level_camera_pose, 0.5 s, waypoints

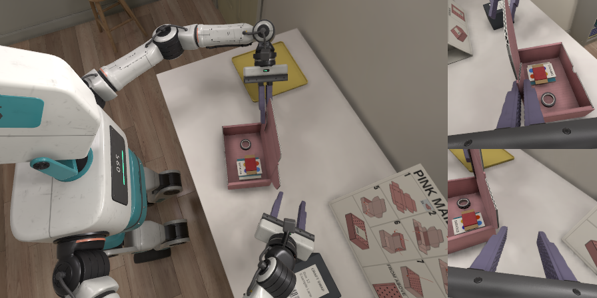R 164 722 128, 32 64 70, 91 0 -42, 55. L 108 714 393, 4 64 -76, -100 0 -6, 6. Base. Camera 863, -4 93 38, 100 4 0
R541681282532564570591500458055 L527679348504564424400500494006 B500500500

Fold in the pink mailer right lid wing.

R534680291529565570593499463055 L527678348504564424400500494000
